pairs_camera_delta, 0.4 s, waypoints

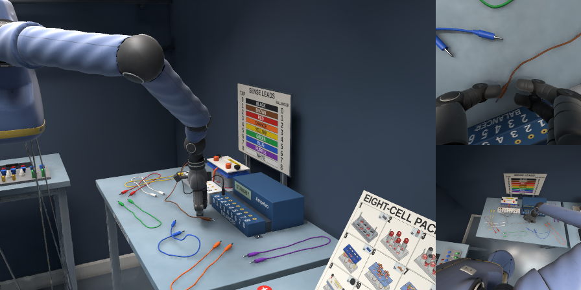R -64 241 1674, 5 93 37, -1 -37 93, 22, tips 0 -23 158, 15 22 160, -15 21 160. Base. Camera 690, -2 -97 -25

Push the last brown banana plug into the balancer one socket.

position x=+41 y=-20 z=-8 rotation rx=-7.1 ry=+0.6 rz=+0.5 thumb thumb_x=+0 thumb_y=+0 thumb_z=+0 index index_x=+0 index_y=+0 index_z=+0 middle middle_x=+0 middle_y=+0 middle_z=-1 | base forward=+0 left=+0 turn_left=+0.0
